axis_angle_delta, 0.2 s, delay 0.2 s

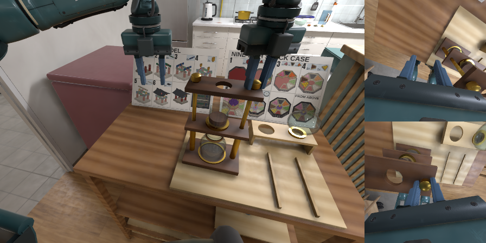R 501 -67 313, -1 0 -100, 36 -93 -1, 25. L 503 196 292, 0 0 -100, 23 -97 0, 42. Base. Camera 112 20 493, 75 18 -64, 23 -97 0

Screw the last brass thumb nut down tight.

right position: 0.0 -0.1 0.0; rotation: -0.01 0.01 -1.00 48.9; gripper: 0.0
left position: 0.0 0.0 0.0
base: 0.0 0.0 0.0
